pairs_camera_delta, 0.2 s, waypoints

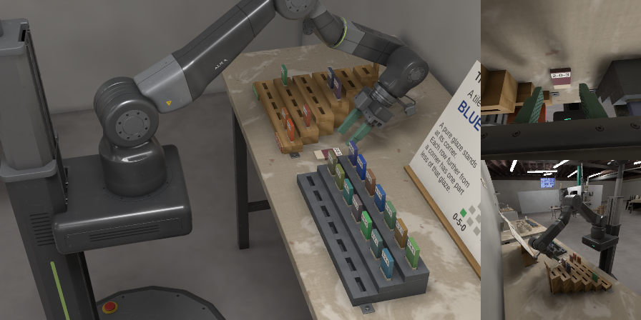R 268 -61 1632, -60 72 36, 21 57 -79, 52. Base. Camera 1802, -3 -80 -59

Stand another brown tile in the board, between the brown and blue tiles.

position x=+12 y=+5 z=+6 rotation rx=-1.0 ry=-2.9 rz=+4.0 | base forward=+0 left=+0 turn_left=+0.0
